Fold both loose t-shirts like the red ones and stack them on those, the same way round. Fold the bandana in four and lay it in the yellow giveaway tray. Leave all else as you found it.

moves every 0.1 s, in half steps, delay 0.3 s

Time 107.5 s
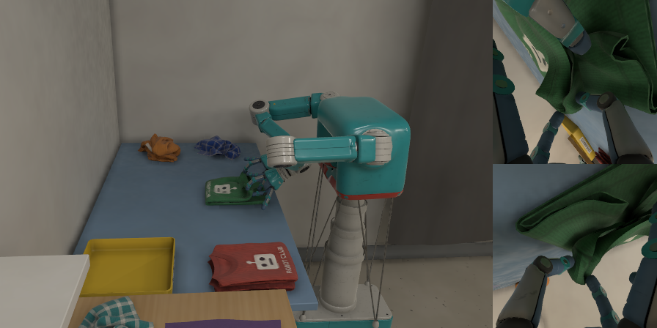C522 R514686666420560493447425461026t500490623i598500607m500530623r402500606e524637732 L517685627420559492552576539027t500510623i599500606m500470623r402500606e536621572

R520496503501500491500 L518498502501500491500e500480511
R520498503501500491500 L520498503500500489500e499480509
R521496505502500489500 L524494501499500487500
R526490505501500487500 L526490501501500487500
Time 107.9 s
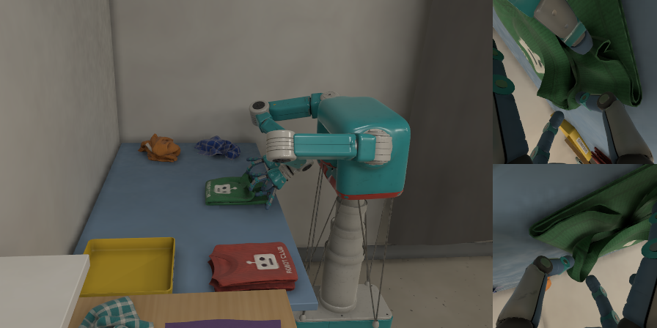C522 R518686666424564493443428460026t500490623i598500607m500530623r402500606e524637732 L521686627423564493557572540027t500510623i599500606m500470623r402500606e536617574

R529484508502500482500 L529486497502500482500
R529480508503500480500e496472506 L531482497503500480500
R523476510502500478500e494450507 L526476494502500478500
R515474511501500476500 L518474491503500475500
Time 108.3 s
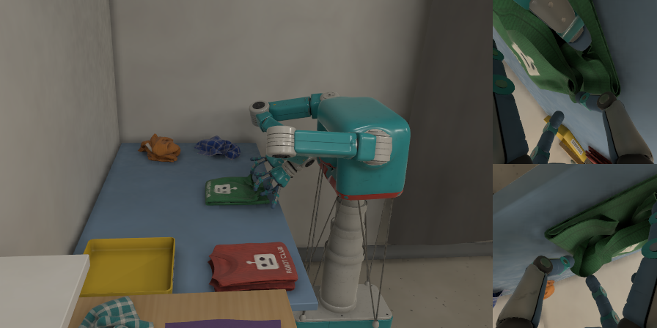C522 R523685667431572494436435459026t500490623i598500607m500530623r402500606e524637733 L527685627431572493564565540027t500510623i599500606m500470623r402500606e536614573

R506476515502500473500 L509476486502500473500
R496476519502500473500 L503474480502500473500e519488445
R490474523503500475500 L500474472502500473500
R485472527503500475500 L498476467502500473500
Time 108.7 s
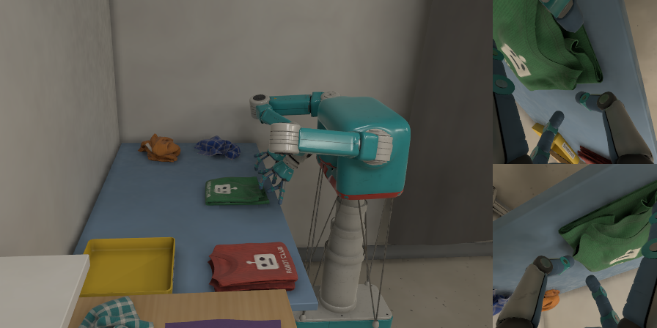C522 R527681669443582495427446459026t500490623i598500607m500530623r402500606e524630735 L531681626443582495574554541027t500510623i599500606m500470623r402500606e537610568

R481472533502500473500 L496474463502500473500
R478474537502500473500 L497474458502498473500
R473474536502500473500 L493474454502498473500
R470474538503500475500 L492474452501500476500
